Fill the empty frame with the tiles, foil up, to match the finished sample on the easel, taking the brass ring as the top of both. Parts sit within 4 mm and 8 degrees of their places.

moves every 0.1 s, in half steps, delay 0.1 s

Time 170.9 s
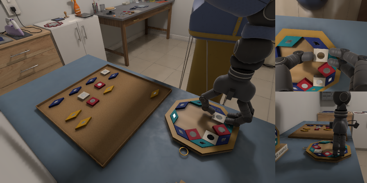C540 R571608341500600500580500440039t500468659i515530660m485530660e488479394

hold
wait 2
R502496500
R502490500
R498484502
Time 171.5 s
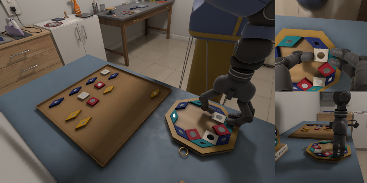C540 R570608341500600500580500440043t500467659i515532660m485532660e488479394

R489476504
R472474508
R448476514e462482537
R424482521e448482550
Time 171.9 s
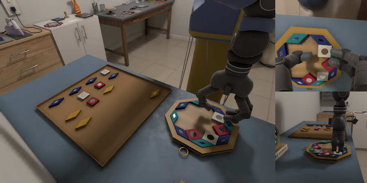C540 R566604342500600500580500440043t500467659i515532660m485532660e485476397

R405484525502498500500e436490562
R394488527e430492571
R392494526500498500500e431498573
R394496527500498500500e438498573
